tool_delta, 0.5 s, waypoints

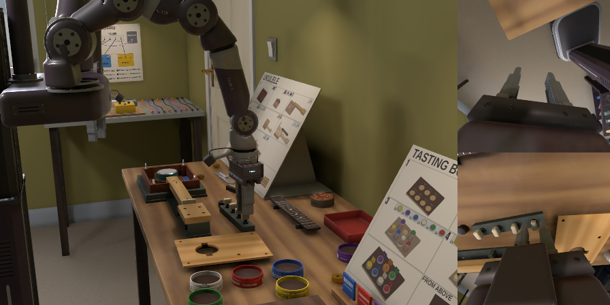R 27 490 1393, -1 100 0, 35 0 -94, 25. L -461 411 1945, 0 100 0, -28 0 -96, 50. Base. Camera 549, -1 24 97, 100 3 0

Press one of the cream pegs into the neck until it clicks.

R500500518500501500500 L500500500 B500500500
